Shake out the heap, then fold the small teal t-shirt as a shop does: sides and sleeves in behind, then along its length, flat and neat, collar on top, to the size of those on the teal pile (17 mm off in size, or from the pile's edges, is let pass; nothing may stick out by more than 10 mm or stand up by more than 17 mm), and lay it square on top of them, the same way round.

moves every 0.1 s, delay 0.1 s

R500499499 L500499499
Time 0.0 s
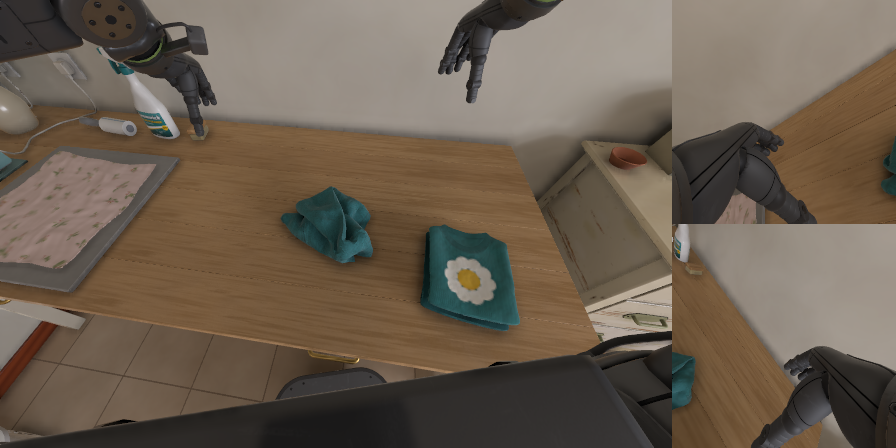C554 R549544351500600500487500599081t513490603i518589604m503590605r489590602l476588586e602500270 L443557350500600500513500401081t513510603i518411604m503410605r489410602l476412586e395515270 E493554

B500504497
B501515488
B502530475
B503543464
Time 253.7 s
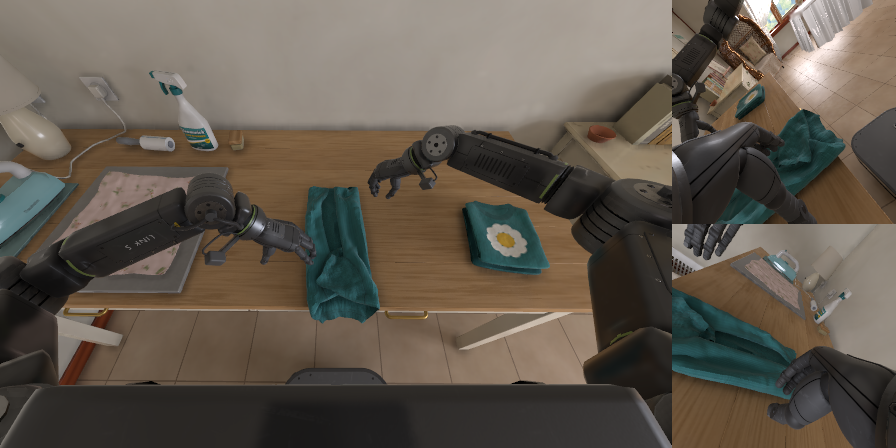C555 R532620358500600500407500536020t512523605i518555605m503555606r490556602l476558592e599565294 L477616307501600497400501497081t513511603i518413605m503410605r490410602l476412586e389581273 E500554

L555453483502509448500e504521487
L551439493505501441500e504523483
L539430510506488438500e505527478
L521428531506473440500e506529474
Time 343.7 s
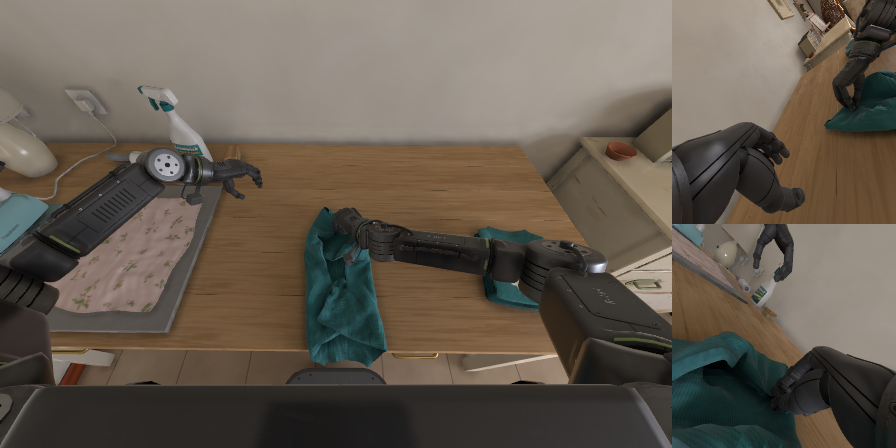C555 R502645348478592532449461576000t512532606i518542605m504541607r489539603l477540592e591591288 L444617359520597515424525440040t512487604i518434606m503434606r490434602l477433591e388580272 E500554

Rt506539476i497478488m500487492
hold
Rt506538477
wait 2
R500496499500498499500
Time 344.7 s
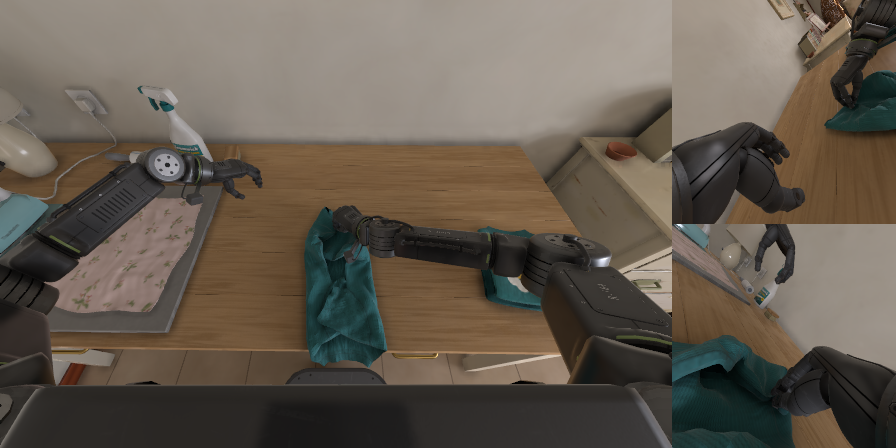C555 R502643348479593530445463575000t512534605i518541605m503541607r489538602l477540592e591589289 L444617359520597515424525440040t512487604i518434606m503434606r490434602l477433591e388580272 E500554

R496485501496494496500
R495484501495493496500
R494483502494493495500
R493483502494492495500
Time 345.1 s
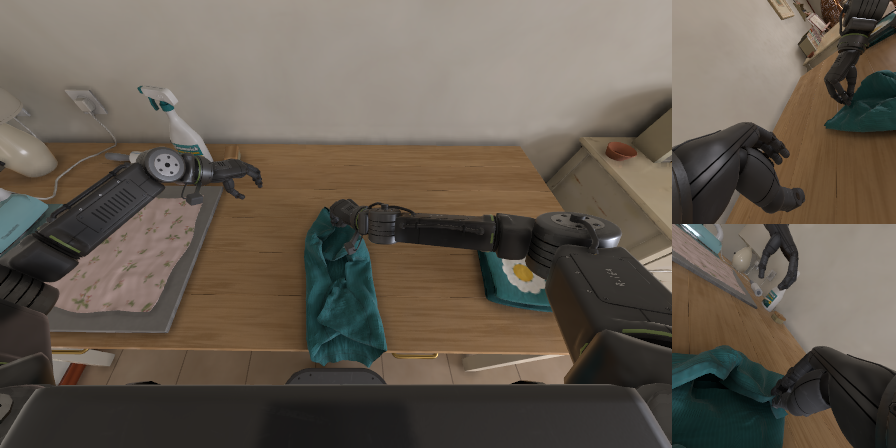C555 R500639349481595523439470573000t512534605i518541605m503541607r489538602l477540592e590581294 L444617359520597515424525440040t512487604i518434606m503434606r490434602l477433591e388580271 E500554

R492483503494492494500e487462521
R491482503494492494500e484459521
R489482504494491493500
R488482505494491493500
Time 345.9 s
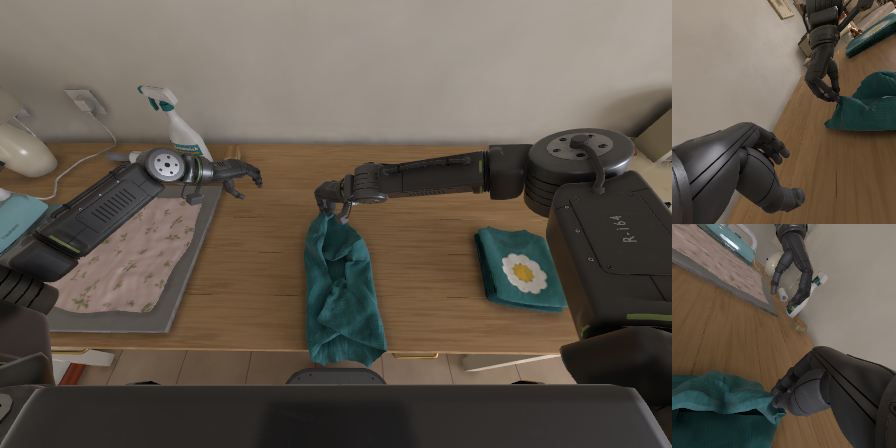C555 R493628351492599507422490562000t511535605i519541605m503541607r489538602l477540592e578556307 L444617359520597515424525440040t512487604i518434606m503434606r490434602l477433591e388580271 E500554

R485493506495491493500
R485495505496492494500e473496506
R485495504497492494500
R486496504497492495500
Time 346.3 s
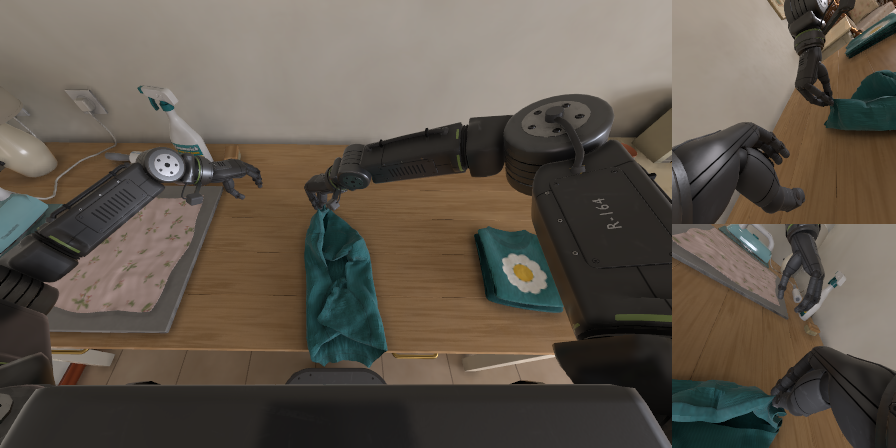C555 R488626354500600501416499554000t511535605i519541605m503541607r489538602l477540592e568548310 L444617359520597515424525440040t512487604i518434606m503434606r490434602l477433591e388580271 E500554

R486497503497492495500
R487498503497493496500
R488498503498493496500
R490499502498494497500
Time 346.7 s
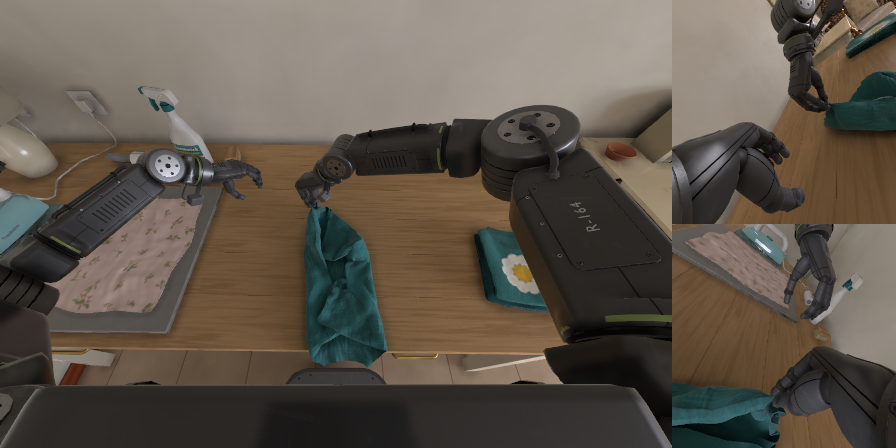C555 R483626355506600498411506546000t511535605i519541605m503541607r489538602l477540592e562551311 L444617359520597515424525440040t512487604i518434606m503434606r490434602l477433591e388580271 E500554

R492499502499495497500 L501499499
hold
R498499500
R500499499
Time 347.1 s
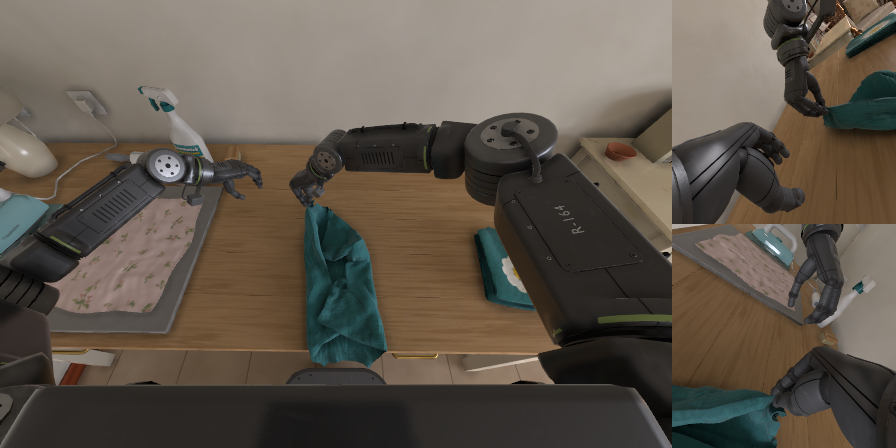C555 R481626356509600497409510541000t511535604i519541605m503541607r489538602l477540592e557553311 L444617359520597515424525440040t512487604i518434606m503434606r490434602l477433591e388580271 E500554

L501499499
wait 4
R501499498
hold
hold
hold
R498499500499498499500
R495500501499497499500
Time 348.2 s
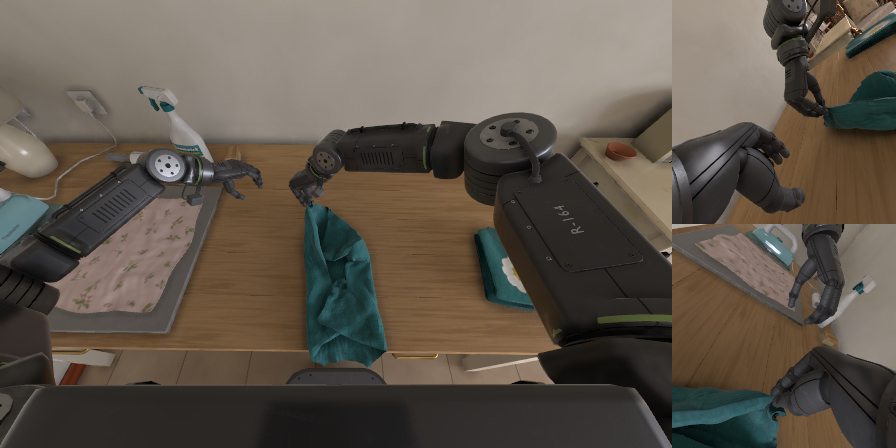C555 R481626356509600497409510541000t511535604i519541605m503541607r489538602l477540592e557553311 L444617359520597515424525440040t512487604i518434606m503434606r490434602l477433591e388580271 E500554

R492501502498496498500
R491502503499495497500
R489504503499494496500
R488505504499493495500
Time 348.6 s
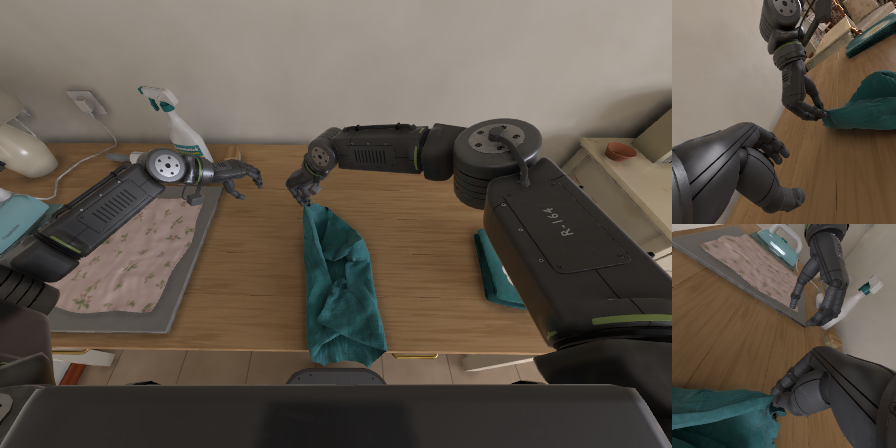C555 R479626357511599496408512538000t511535604i519541605m503542607r489538602l477540592e553556311 L444617359520597515424525440040t512487604i518434606m503434606r490434602l477433591e388580271 E500554

R488507504498493495500
R489508504498493496500
R490509504499492498500
R492510503500492500500
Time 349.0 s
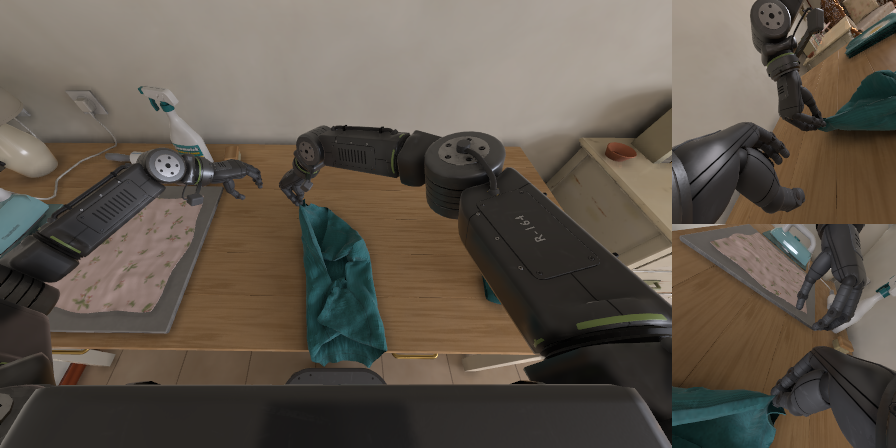C555 R475628358517598495406518530000t511535604i519541605m503542607r489538602l477540592e544560310 L444617359520597515424525440040t512487604i518434606m503434606r490434602l477433591e388580271 E500554

R494511503501493502500e480521494
R495512503501494503500e483521492
R497512502501494503500e484520492
R498510501501495503500e485515494
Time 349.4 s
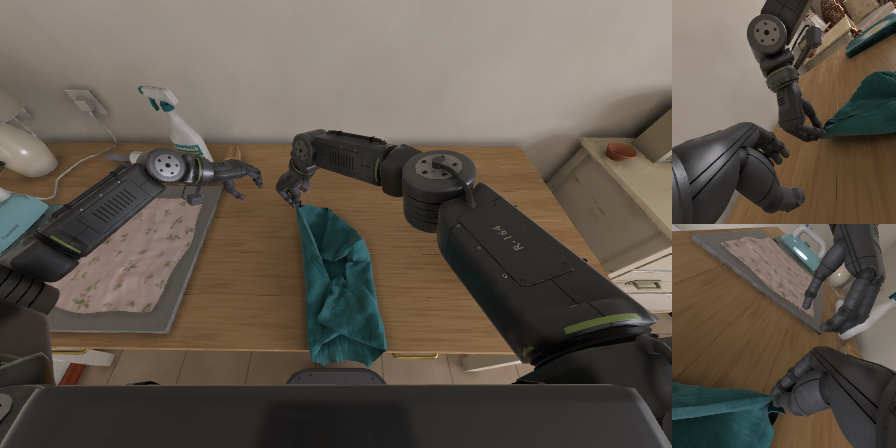C555 R472632360517598496404517521000t511536604i519541605m503542607r489538602l477540592e537566308 L444617359520597515424525440040t512487604i518434606m503434606r490434602l477433591e388580271 E500554

R500506500e490510496
R501503499
hold
hold
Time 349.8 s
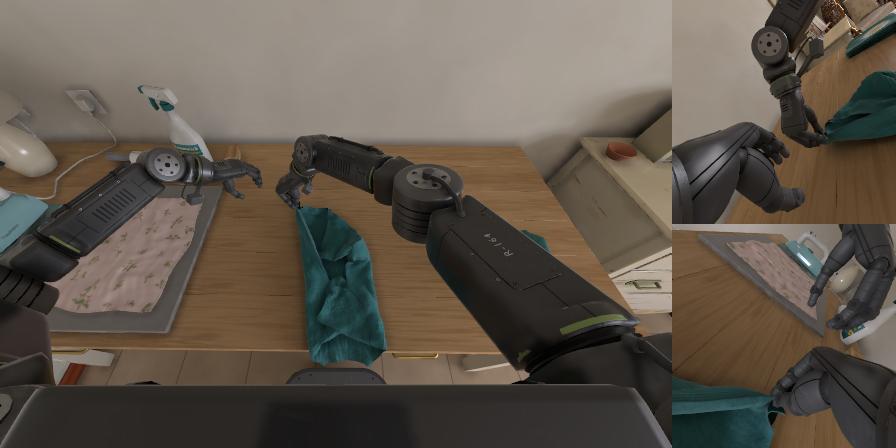C555 R471635361514599497403515517000t511536604i519541605m503542607r489538602l477540592e534569306 L444617359520597515424525440040t512487604i518434606m503434606r490434602l477433591e388580271 E500554

hold
R503501499501499502500
R505503500501498504500
R507506501501498506500
R509507501501498507500
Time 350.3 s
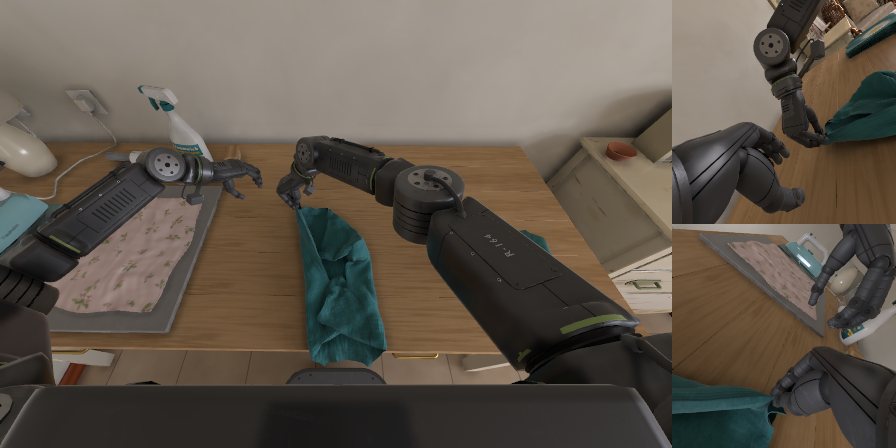C555 R471635361514599497402514517000t511536604i519541605m503542607r489538602l477540592e535570306 L444617359520597515424525440040t512487604i518434606m503434606r490434602l477433591e388580271 E500554

R511507501502497509500
R512506501502497510500
R513504502502497511500
R514503502502498512500
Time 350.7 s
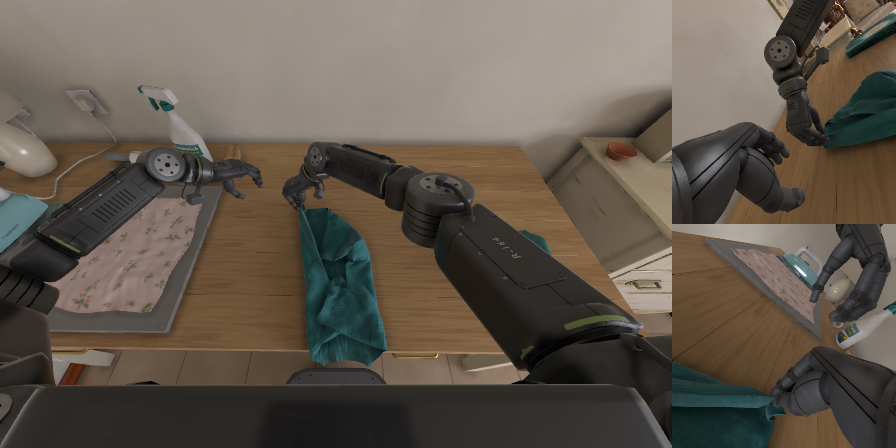C555 R473638362505600499401505514000t511536604i519541605m503542607r489538602l477540592e540574306 L444617359520597515424525440040t512487604i518434606m503434606r490434602l477433591e388580271 E500554

R514501501502498513500
R516501501502498514500
R517501501501497514500
R517501501501497514500
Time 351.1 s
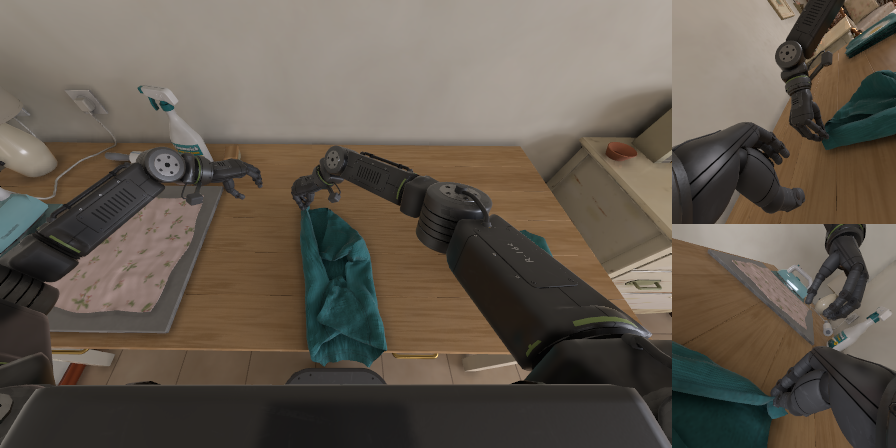C555 R477639364489599501401489511000t511535604i518541605m503542607r489538602l477540592e548578306 L444617359520597515424525440040t512487604i518434606m503434606r490434602l477433591e388580271 E500554

R517501501501498514500
R516501501502498515500
R516503500501499514500
R516504500501499514500
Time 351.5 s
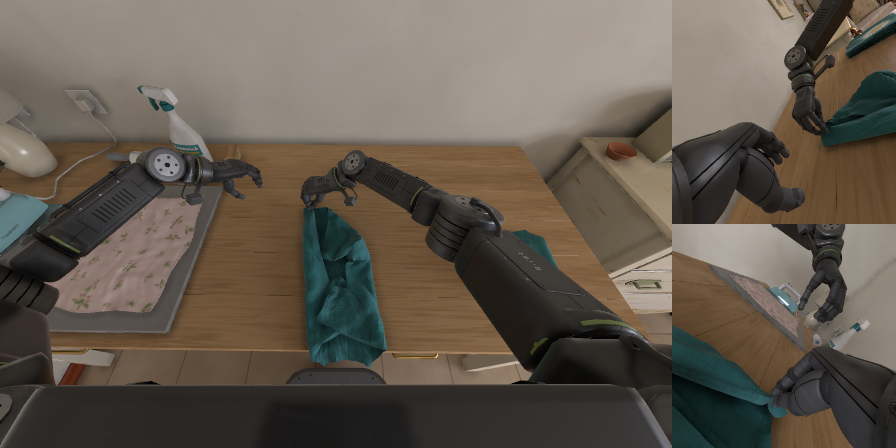C555 R482640364473596502404473508000t511535604i518540605m503542607r489538602l477540592e554584304 L444617359520597515424525440040t512487604i518434606m503434606r490434602l477433591e388580271 E500554

R516505500501500513500
R515505500501500512500
R514505500501500511500
R512505499501500510500
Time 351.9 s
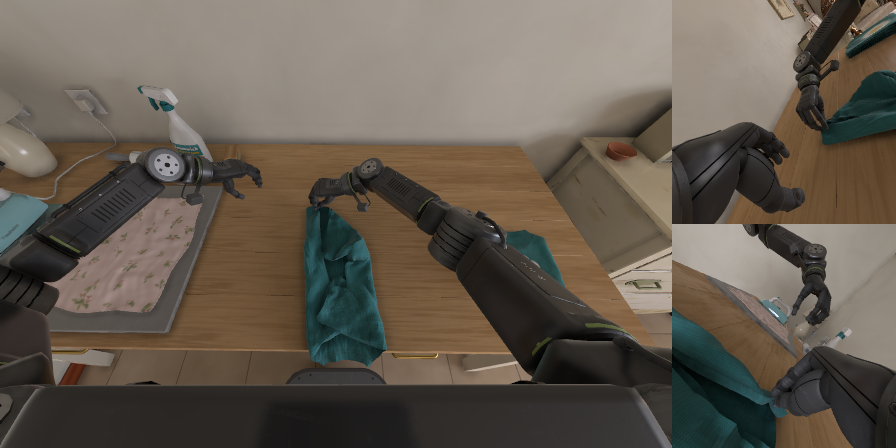C555 R486641365459591503409459507000t511535604i518540605m503542607r489538602l477540592e556588301 L444617359520597515424525440040t512487604i518434606m503434606r490434602l477433591e388580271 E500554

R511505499501500508500
R509504499501500507500
hold
R503500498
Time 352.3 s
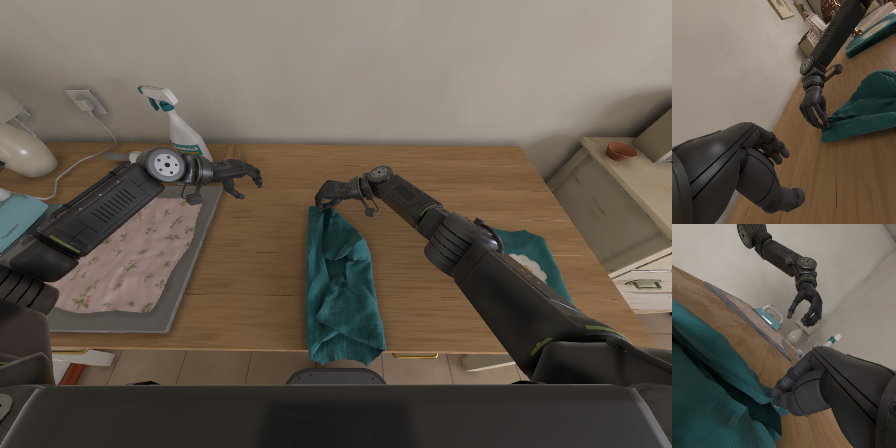C555 R490643366450586504414450506000t511535604i518540605m503542607r489538602l477540592e554590300 L444617359520597515424525440040t512487604i518434606m503434606r490434602l477433591e388580271 E500554

R502499498
hold
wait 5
R501498497
hold
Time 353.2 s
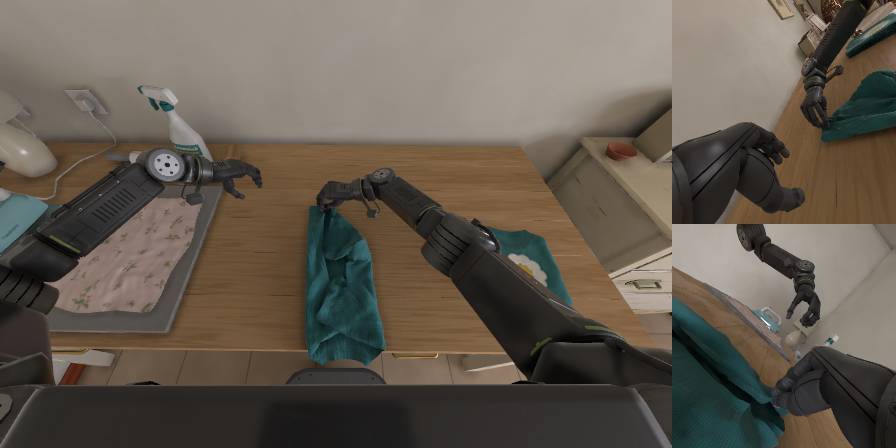C555 R490644366448586504415448506000t511535604i518540605m503542607r489538602l477540592e553590300 L444617359520597515424525440040t512487604i518434606m503434606r490434602l477433591e388580271 E500554

hold
hold
hold
R501496498
R502493498
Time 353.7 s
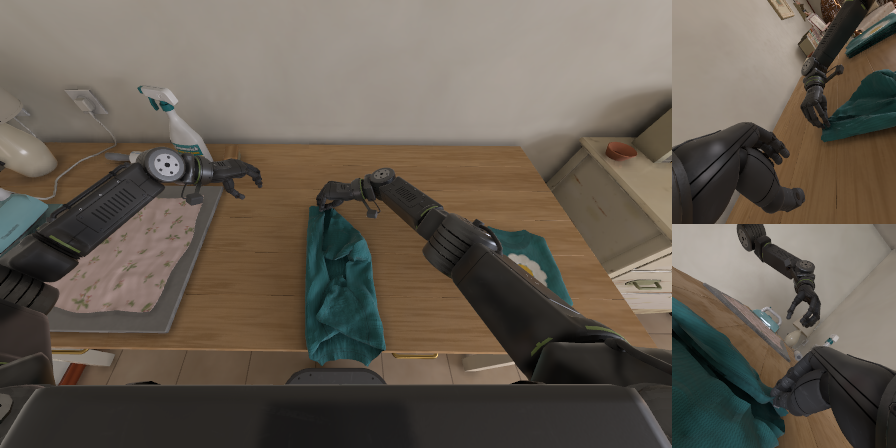C555 R490644365448586504415448506000t511535604i518540605m503542607r489538602l477540592e554591300 L444617359520597515424525440040t512487604i518434606m503434606r490434602l477433591e388580271 E500554

R504491498499500499500
R505489498
R506489498499500498500
R506489498
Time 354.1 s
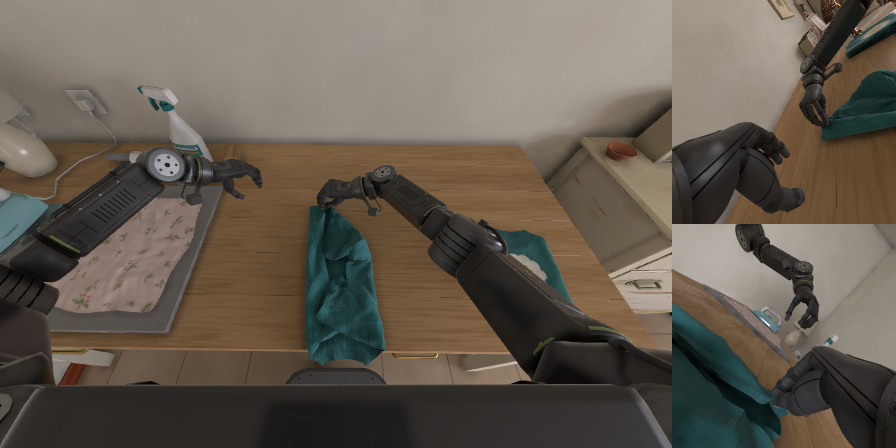C555 R491641365449586504414449506000t511535604i518540605m503542607r489538602l477540592e557591300 L444617359520597515424525440040t512487604i518434606m503434606r490434602l477433591e388580271 E500554

R507491498500500498500e513495502
R508492498e511495502
R510495499
R511497499500500501500
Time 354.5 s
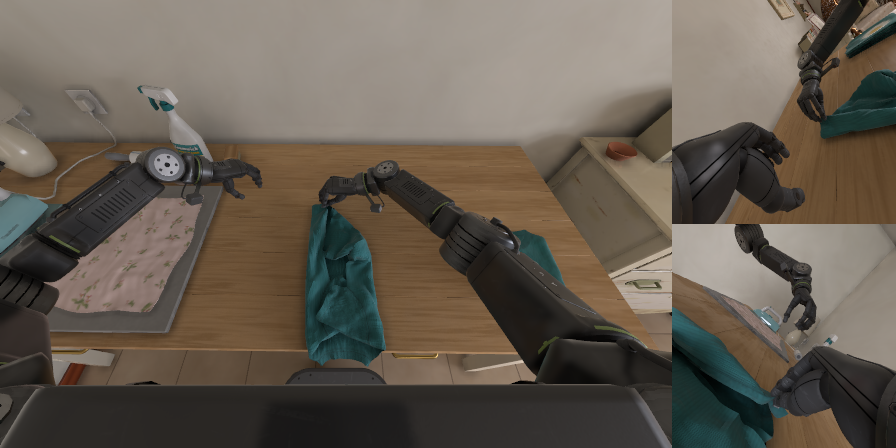C555 R493638365451587503413451507000t511535604i518540605m503542607r489538602l477540592e562589300 L444617359520597515424525440040t512487604i518434606m503434606r490434602l477433591e388580271 E500554

R513501499500500502500
R513502499500500503500
R512504500500500504500
R510504500500500504500
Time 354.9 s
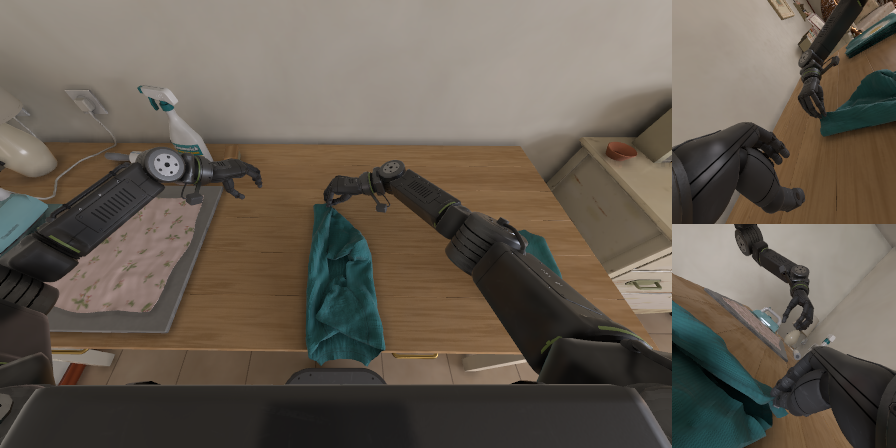C555 R497638365450586503414450507000t511535604i518540605m503542607r489538602l477540592e564590299 L444617359520597515424525440040t512487604i518434606m503434606r490434602l477433591e388580271 E500554

R508506500500500504500
R507507499
R505508499501500503500
R504508499
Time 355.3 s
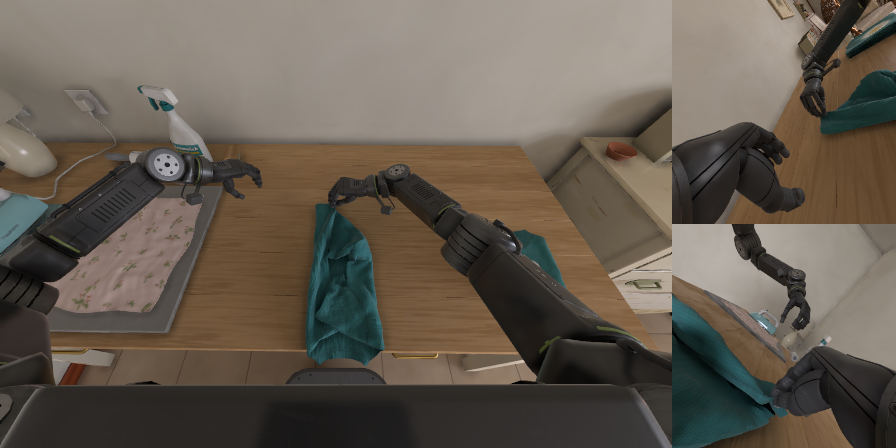C555 R499640366446584503416446507000t511535604i518540605m503542607r489538602l477540592e562590299 L444617359520597515424525440040t512487604i518434606m503434606r490434602l477433591e388580271 E500554

R503507499501500502500
R502506499500500502500
R501504498
hold
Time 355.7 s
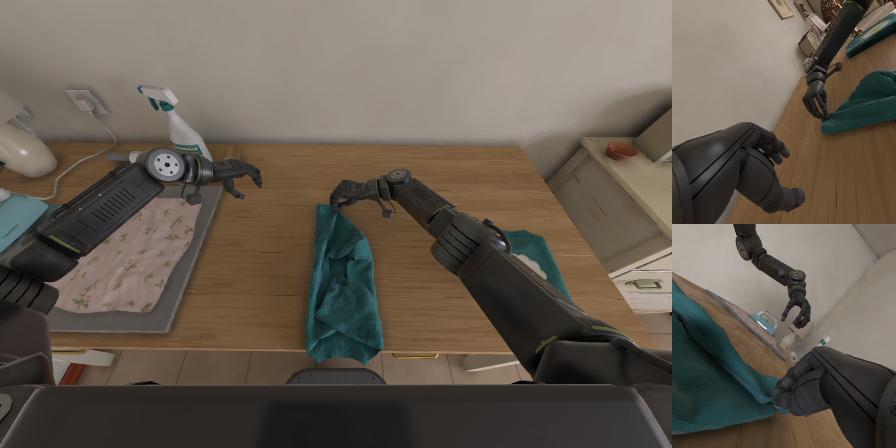C555 R500643367444583504417444506000t511535604i518540605m503542607r489538602l477540592e557590300 L444617359520597515424525440040t512487604i518434606m503434606r490434602l477433591e388580271 E500554

hold
hold
hold
hold
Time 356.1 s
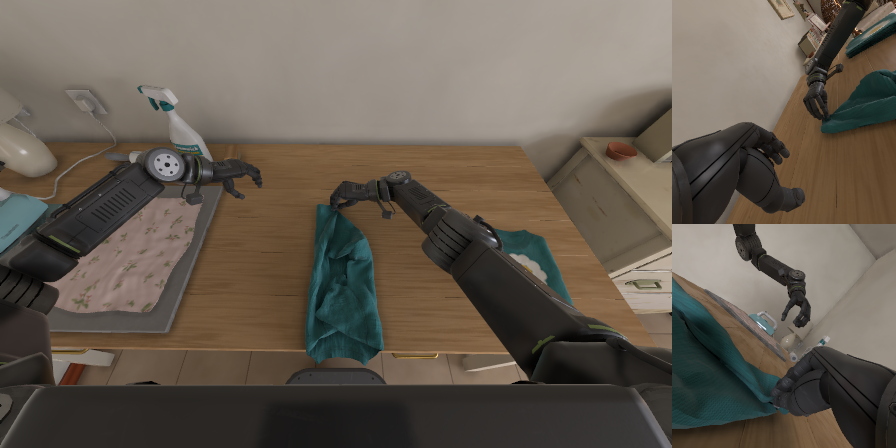C555 R500644367443582504418443506000t511535605i518540605m503542607r489538602l477540592e553589301 L444617359520597515424525440040t512487604i518434606m503434606r490434602l477433591e388580271 E500554

R501497497t506531482i497484491m501489493r500502500l499502500
Rt504514493i499499498m500500497r499509501l498507500
R502496497t502494499i500511500m500511498r500512500l499514500
Rt502487501i500514501m499513500r500512500l500514500
R501497498t502485501i499512499m500511499r501507499
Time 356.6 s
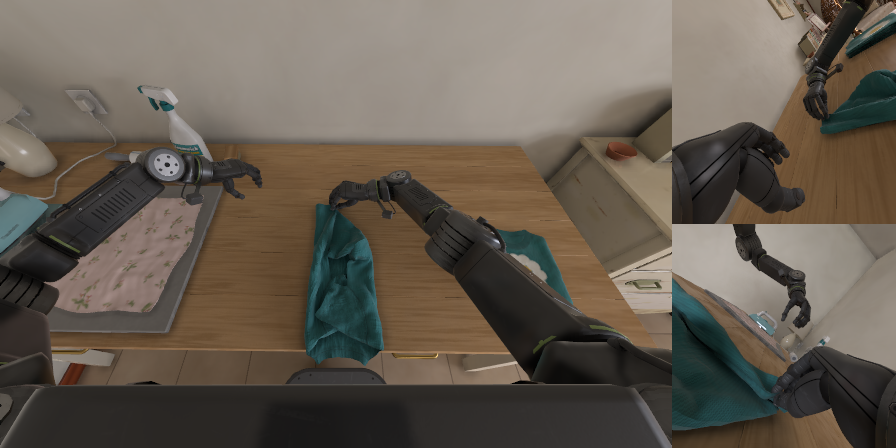C555 R500644366443582504418443506000t511536603i519546605m503546606r489546603l476547592e555590300 L444617359520597515424525440040t512487604i518434606m503434606r490434602l477433591e388580271 E500554

Rt500491501i499507500m500505500r501506500l501505499
Rt500497500i499502500
Rr500503500
Ri500499500l500501500
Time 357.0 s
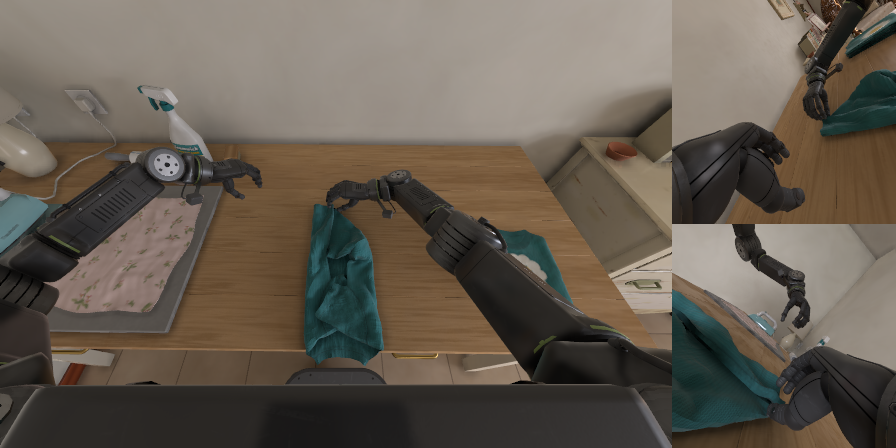C555 R500643367443582504418443506021t513522604i518557605m503556605r490555602l477557591e555590300 L444617359520597515424525440040t512487604i518434606m503434606r490434602l477433591e388580271 E500554

Rt500501500
R501498497
hold
hold
hold
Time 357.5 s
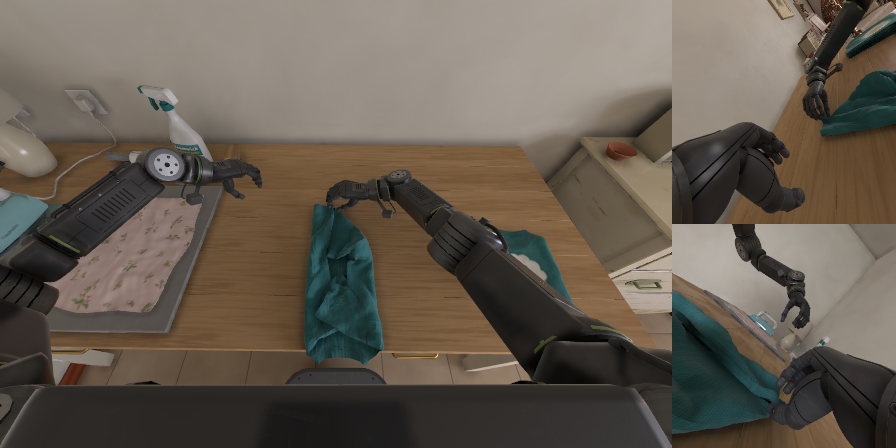C555 R500643366443582504418443506020t513523604i517556605m503556605r490556602l477558591e556590300 L444617359520597515424525440040t512487604i518434606m503434606r490434602l477433591e388580271 E500554

hold
R506498499t500494500i500506500m500505500r500506500l500506500 L501499498500499500500
R512497500t500490500i500510500m500510500r500510500l500509500 L502498496
R517495501 L504498494501498500500
R519493500500501499500l500505500 L506499493501497500500
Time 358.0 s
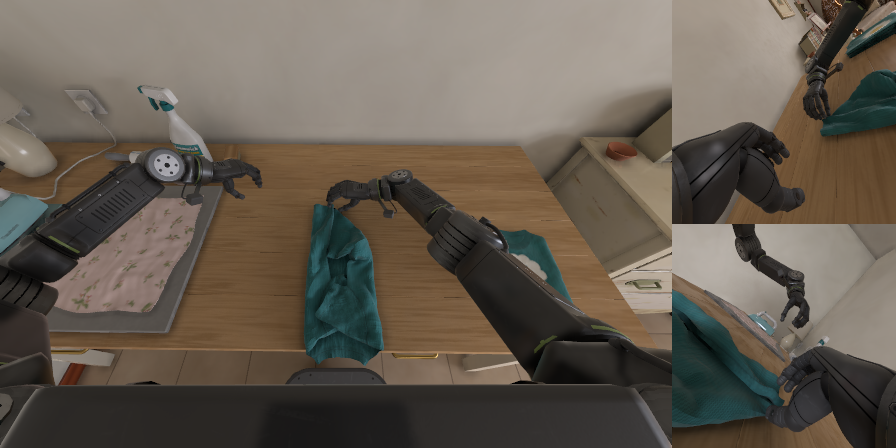C555 R501643367443582504418443506030t513518605i518561605m503561605r490562602l477563592e556589300 L444617358520597515424525440040t512487604i518434606m503434606r490434602l477433591e388580271 E500554

R519490499500502497500i500501500m500501500 L509500491501496500500
R518487497500504495500 L512500489501496499500e496496496
R517483494500505493500 L516500487501495499500e496496496
R517480493499505492500 L520499485501495499500e497498496
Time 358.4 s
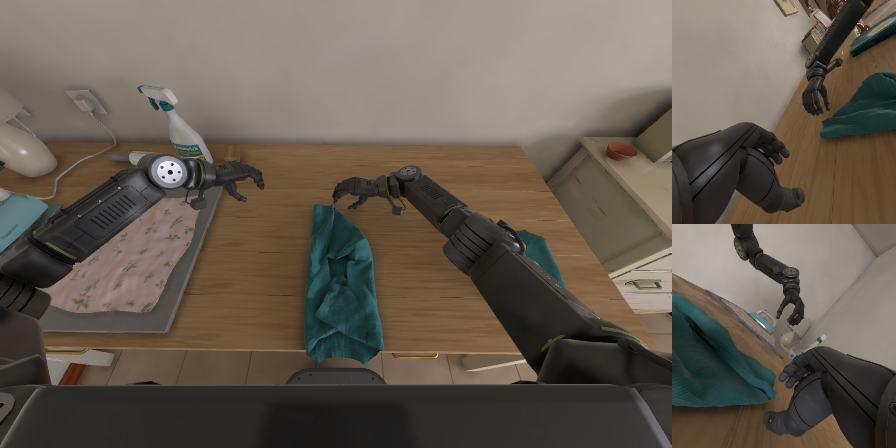C555 R507641367446584505416446508040t513513604i518566605m503566605r490566602l477568592e565590299 L447617356519597517427526437040t512487604i518434606m503434606r490434602l477433591e386579269 E500554

R518478491499506492500 L523500483501495499500
R519478491499506492500e541485493 L527501482501495499500
R522480491499507493500 L530502481501494499500
R524481491498507494500 L532502480501494499500
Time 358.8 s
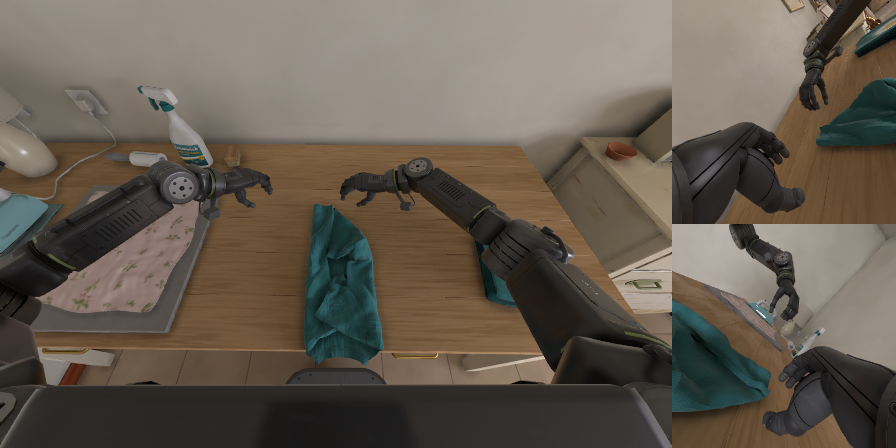C555 R513635366455589507412454514040t513513604i518566605m503566605r490566602l477568592e581589295 L453617351519596519431527433040t512487604i518434606m503434606r490434602l477433591e385579268 E500554

R527482490498508495500 L532502480501494499500
R528482490498508496500 L531501481501494499500
R529483489498508496500 L529502482501494499500
R530484488498508496500 L528502482502493498500
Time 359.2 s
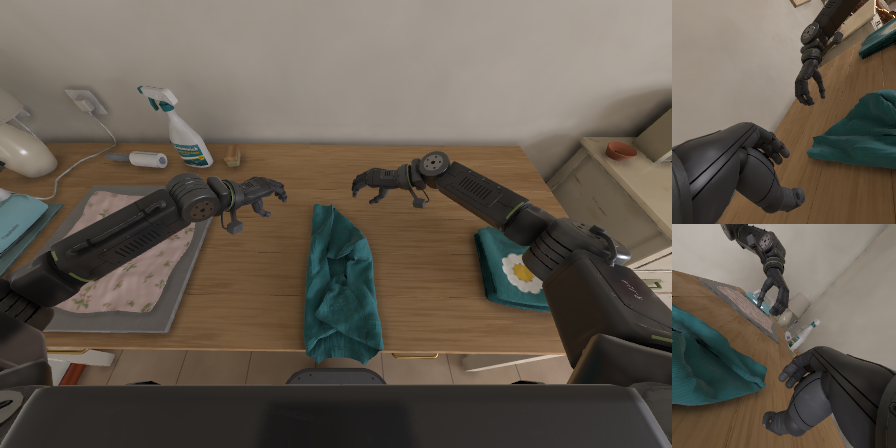C555 R522629363462592509411461523040t513513604i518566605m503566605r490566602l477568592e593583291 L464618345519596522436529429040t512487604i518434606m503434606r490434602l477433591e387583267 E500554

R530484488498508495500 L527503483502493498500
R531484488498508495500 L526504483503493498500
R532485487498507495500 L526504484503493499500
R532486487498507496500e525480483 L526504484502493499500
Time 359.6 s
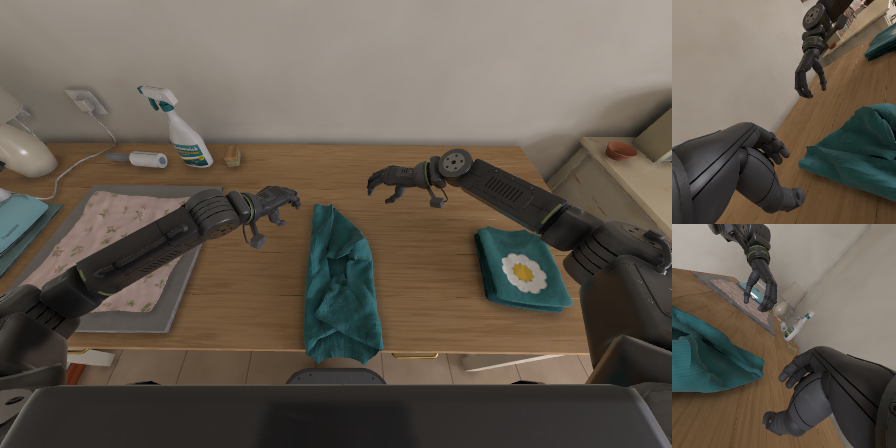C555 R532623359468594511412466533040t513513604i518566605m503566605r490566602l477568592e603578286 L473619340519595525443531424040t512487604i518434606m503434606r490434602l477433591e391591266 E500554

R532487487498507496500 L525505485502494499500
R531489487498508496500 L524505485502494498500
R530490487498507496500 L522505486502494498500
R529491487498507496500 L521505486502494498500
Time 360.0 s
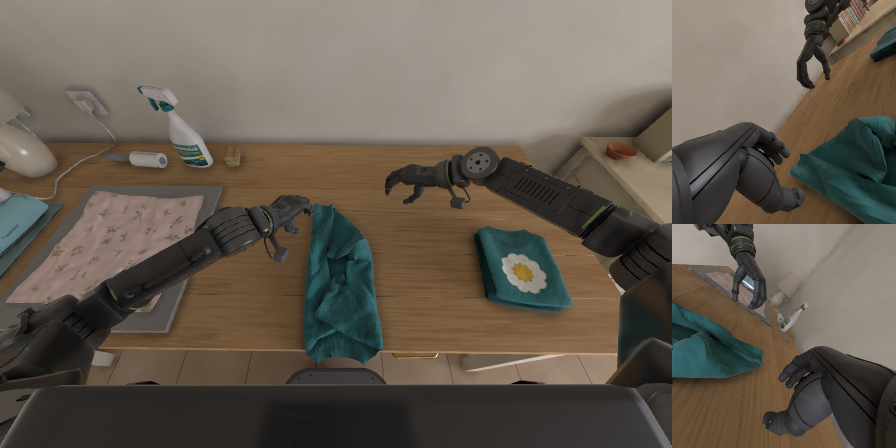C555 R542620356473596511413470540040t513513604i518566605m503566605r490566602l477568592e612571280 L480620336518594529448534421040t512487604i518434606m503434606r490434602l477433591e397599266 E500554

R529492487498506496500 L520505488502495499500
R527493488498506496500 L519505489502495499500
R525494489499505496500 L517505490502496499500
R523495490499505497500 L516505490501496499500
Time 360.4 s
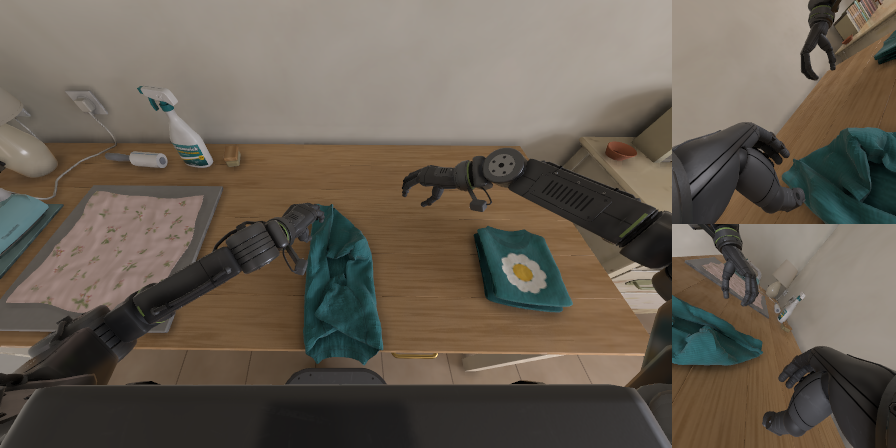C554 R553617352479597511416476548040t513513604i518566605m503566605r490566602l477568592e617567273 L488622332518593532455537419040t512487604i518434606m503434606r490434602l477433591e404606264 E500554

R520496490499504497500 L514504491501496499500
R517497491499503498500 L511503493501497500500
R511498494 L507502495501498500500
hold
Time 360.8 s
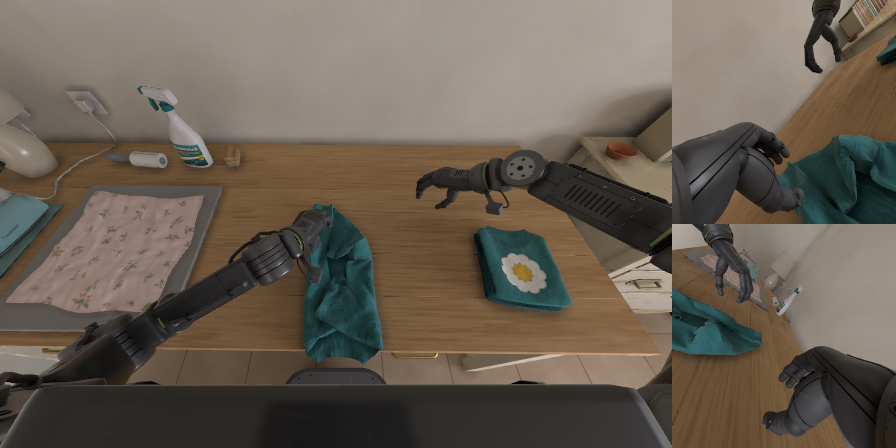C554 R560616349483598511417479553040t513513604i518566605m503566605r490566602l477568592e621565268 L493624329517592534459538417040t512487604i518434606m503434606r490434602l477433591e409611262 E500554

hold
hold
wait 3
R498499500 L498500499
hold
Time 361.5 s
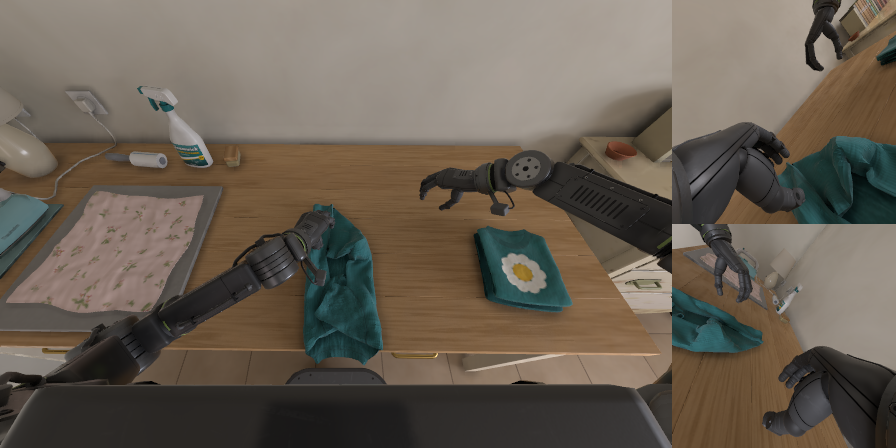C554 R562615348483598511418480553040t513513604i518566605m503566605r490566602l477568592e621564267 L494624329517592535459539417040t512487604i518434606m503434606r490434602l477433591e411612262 E500554

hold
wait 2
L500499498500499500500
L501500498
L501500497501498500500
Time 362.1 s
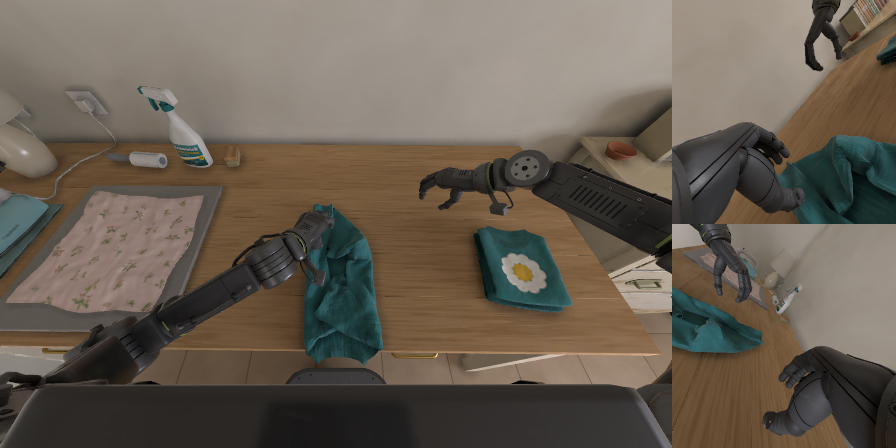C554 R561615348483598511418480553040t513513604i518566605m503566605r490566602l477568592e621564268 L494624329517592535459539417040t512487604i518434606m503434606r490434602l477433591e410612262 E500554

L502501496501498500500
L502501496501497499500e504503499
L503502496501497499500
L503502496501497499500
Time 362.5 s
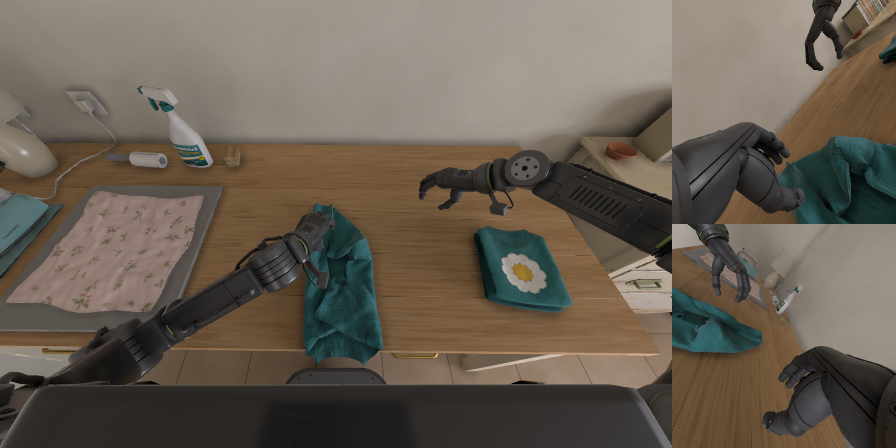C554 R561615348483598511418480553040t513513604i518566605m503566605r490566602l477568592e621564268 L494625328516592536461539417040t512487604i518434606m503434606r490434602l477433591e412613261 E500554

L503503495501497500500
L502503495501496500500
L503504495500496500500
L503504496501496500500
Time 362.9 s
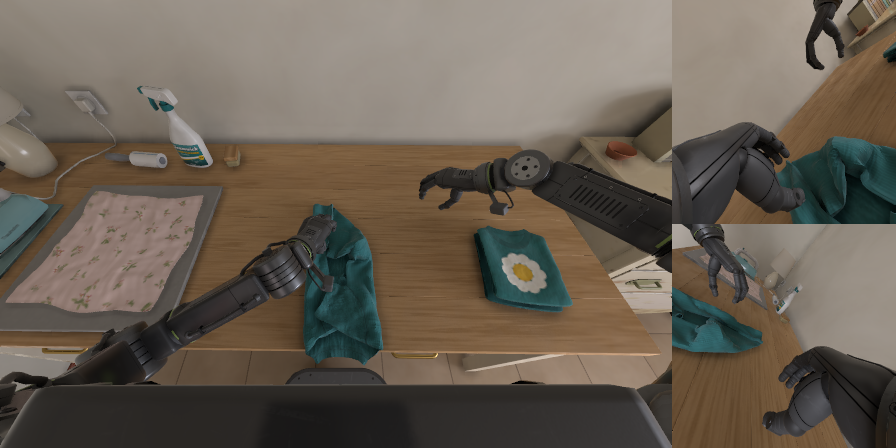C554 R561615348483598511418480553040t513513604i518566605m503566605r490566602l477568592e621564268 L495626327515591537465540416040t512487604i518434606m503434606r490434602l477433591e413614260 E500554

L503505496501496499500
L503505496501495499500
L503506495501495499500
L503507496501495500500
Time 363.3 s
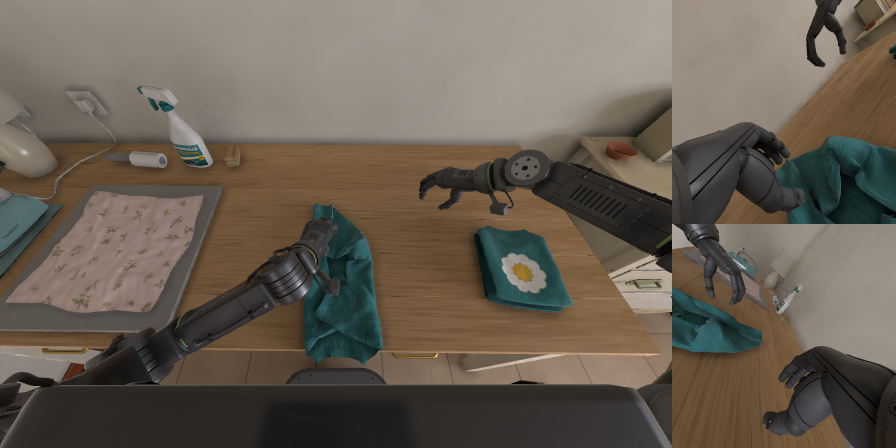C554 R561615348483598511418480553040t513513604i518566605m503566605r490566602l477568592e621564268 L496627326514591539469541414040t512487604i518434606m503434606r490434602l477433591e416617258 E500554

L502508496501495500500
L502508497501495500500
L502509497501495500500
L501509497501495499500
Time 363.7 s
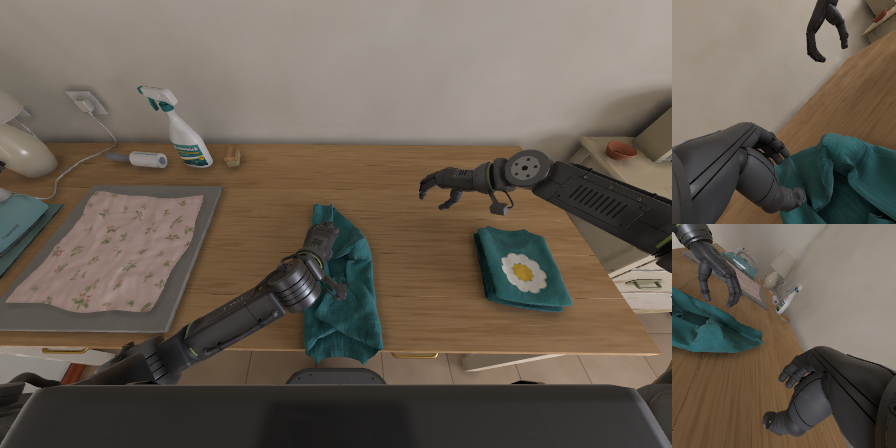C554 R561615348483598511418480553040t513513604i518566605m503566605r490566602l477568592e621564268 L498630325512591540475542413040t512487604i518434606m503434606r490434602l477433591e419619255 E500554

L501509497501495499500
L500510498501496499500
L500510499501496500500
L500512499
